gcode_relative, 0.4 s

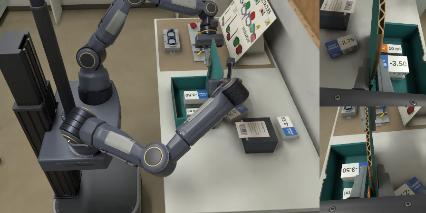R 574 -67 213, -1 82 -57, 100 1 0, 14. L 569 82 181, 0 -77 -64, -100 -1 0, 8. Base. Camera 324 -942 1025, 2 68 -73, 100 -4 -1

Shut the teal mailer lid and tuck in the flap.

T1 G91 G1 X0.5 Y-34.1 Z24.0 A0.0 B-0.1 C-0.3 S13.6
T2 G91 G1 X0.0 Y0.0 Z0.0 A0.0 B0.0 C0.0 S0.0
